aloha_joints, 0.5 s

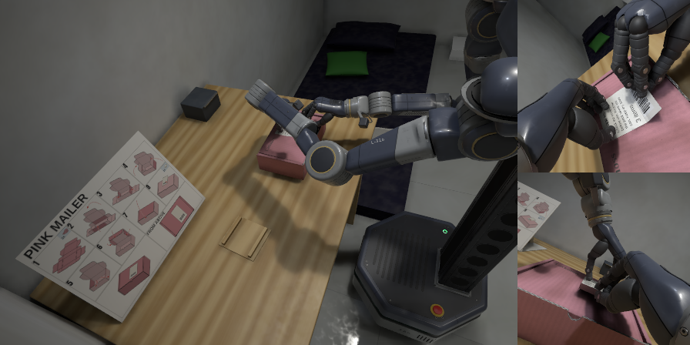R joints -6 -8 -20 105 -37 -21 47, 505 -25 884, 64 28 -71, 74 0 67, 0, tips 15 39 124, 22 50 125, 4 50 123, -13 47 121, -28 49 110. L joints 8 66 -61 46 85 -71 -62, 586 -19 869, 2 0 -100, -4 100 0, 30, tips 15 -25 123, 21 -69 125, 4 -71 124, -12 -73 121, -27 -75 109. Torso joints 567. Base. Camera 230 743 1613, 36 -55 -76, -91 -40 -14
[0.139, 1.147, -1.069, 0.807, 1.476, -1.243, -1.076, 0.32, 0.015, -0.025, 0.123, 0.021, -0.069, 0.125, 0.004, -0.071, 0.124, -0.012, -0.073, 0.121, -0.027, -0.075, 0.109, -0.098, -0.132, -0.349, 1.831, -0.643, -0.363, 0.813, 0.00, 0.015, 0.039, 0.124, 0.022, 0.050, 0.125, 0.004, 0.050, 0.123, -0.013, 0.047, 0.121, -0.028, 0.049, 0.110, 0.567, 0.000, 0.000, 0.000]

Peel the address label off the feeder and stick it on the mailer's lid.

[0.139, 1.141, -1.072, 0.804, 1.475, -1.240, -1.080, 0.33, 0.015, -0.025, 0.123, 0.021, -0.070, 0.125, 0.004, -0.072, 0.125, -0.012, -0.073, 0.121, -0.027, -0.075, 0.109, -0.098, -0.131, -0.349, 1.831, -0.642, -0.364, 0.814, 0.10, 0.015, 0.031, 0.124, 0.022, 0.061, 0.126, 0.004, 0.058, 0.123, -0.013, 0.057, 0.121, -0.028, 0.058, 0.109, 0.567, 0.000, 0.000, 0.000]
